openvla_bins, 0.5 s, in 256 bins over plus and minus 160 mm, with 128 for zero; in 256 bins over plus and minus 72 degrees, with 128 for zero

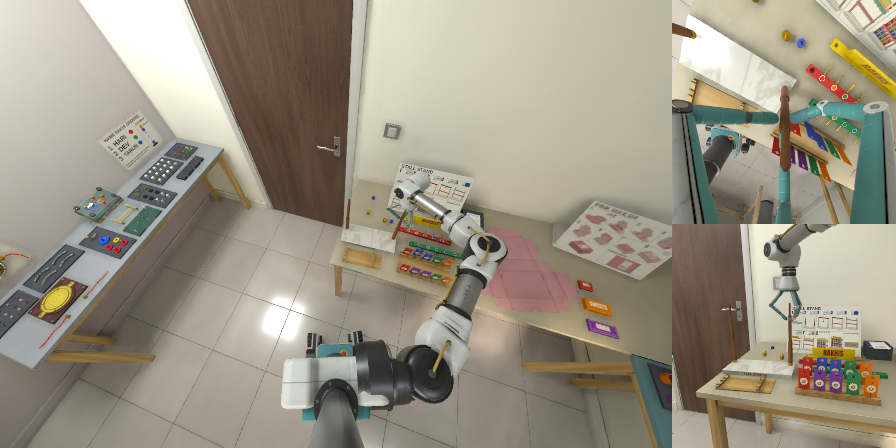R 336 -14 1165, 0 53 85, 97 21 -14, 16, tips 0 -15 167, 13 8 167, -12 8 166. Base. Camera 1200, -1 -53 -85

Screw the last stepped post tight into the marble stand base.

128 128 128 127 73 39 31 128 127 129 128 128 128 126 128 129 128 128 128
